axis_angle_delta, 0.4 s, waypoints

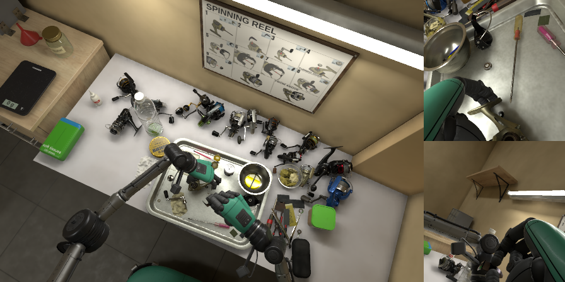R 517 -31 226, 22 77 -60, 33 52 79, 0, tips 18 35 107, 19 55 108, 7 44 66, -10 42 58, -22 41 53. L 597 35 25, -13 10 -99, -23 97 13, 81, tips 15 -1 125, 24 -96 125, 6 -98 125, -10 -40 59, -21 -40 53. Base. Camera 399 -78 1039, 34 12 -93, 35 -94 0

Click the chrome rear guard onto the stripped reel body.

right thumb: 0.0 0.4 -0.2; index: 0.1 -0.4 -0.2; ring: 0.0 0.0 0.0; little: 0.1 -0.1 0.1
left position: -0.1 0.0 0.8; gripper: 6.6; thumb: 0.2 -3.7 -0.4; index: -0.1 2.0 0.1; middle: 0.0 1.9 -0.1; ring: -0.1 -0.3 -0.3; little: 0.0 -0.2 -0.3
